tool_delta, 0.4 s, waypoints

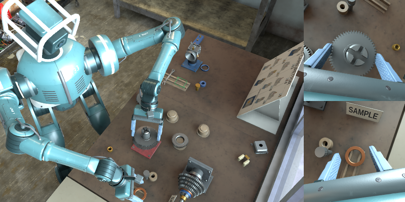R -42 1119 434, 51 86 0, -1 0 -100, 65. L -20 1087 659, -10 87 -49, -98 0 20, 96. Base. Camera 1172, 0 79 61, 100 0 0

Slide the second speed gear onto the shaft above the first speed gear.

R500500500500500499500 L499500501500499500514 B499500500
